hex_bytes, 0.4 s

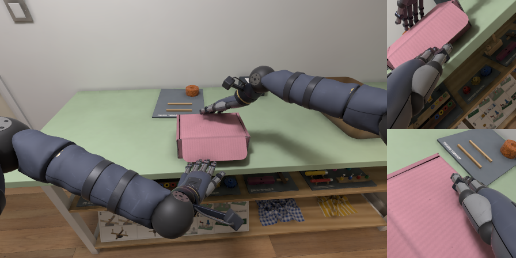R 83 391 533, -22 94 -26, -50 12 86, 30, tips 55 104 75, 27 144 96, 5 154 101, -18 145 97, -40 124 84. L 32 467 312, 15 96 23, -24 26 -94, 29, tips 56 -104 74, 26 -143 97, 4 -152 103, -18 -145 97, -40 -123 85. Base. Head -3 36. Camera 1269, 0 59 80, 100 0 0

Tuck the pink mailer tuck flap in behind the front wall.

800800800800800800B048008008008008008008008008008008008007FF7F28127D370D724800800800B3D800800800800800800800800800800800800800800800800800800800800
